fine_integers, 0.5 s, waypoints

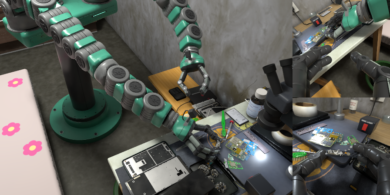R 1099 -116 29, 91 30 -29, 35 -92 16, 50, tips 0 -35 145, 12 28 146, -12 37 146. L 919 2 79, 66 -63 -40, -75 -54 -37, 34, tips 0 26 145, 12 -25 147, -12 -25 147. Camera 1308 -614 702, -53 51 -68, 70 71 -1
109903,-11606,2856,-23841,-5859,-18185,5047,0,-3483,14514,1152,2843,14562,-1151,3705,14639,91918,246,7859,20628,-13873,15941,3421,0,2608,14512,1152,-2523,14665,-1151,-2523,14666

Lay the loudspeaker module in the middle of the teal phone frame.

109214,-12179,4464,-23855,-5851,-18178,3573,0,-2909,14430,1151,2803,14555,-1151,2879,14537,91915,321,7853,20705,-13892,15782,3488,0,2604,14526,1151,-2580,14630,-1151,-2581,14630
